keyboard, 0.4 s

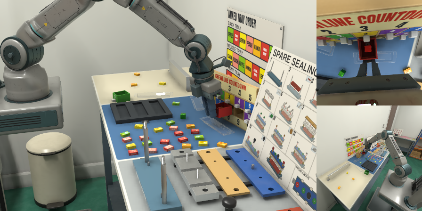R 156 509 1259, 20 98 10, 47 -1 -88, 13. Base. Camera 558, -1 36 93, 100 3 0

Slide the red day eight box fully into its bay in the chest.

> d7 f1 w3 x6
